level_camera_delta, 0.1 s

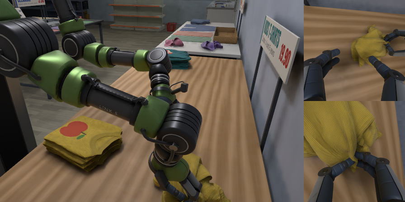R 85 466 389, 39 92 -1, 79 -34 -51, 0, tips 0 -6 139, 12 8 143, -12 8 143. L 86 392 580, 42 81 -40, -49 -17 -85, 70, tips 0 44 146, 12 -42 146, -12 -44 146. Base. Camera 504, 0 45 89, 100 0 0

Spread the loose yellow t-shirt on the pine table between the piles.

R499499501t500519490i500483492m500483492 L500500500500500500501t500500500i500500500m500500500 B500500500
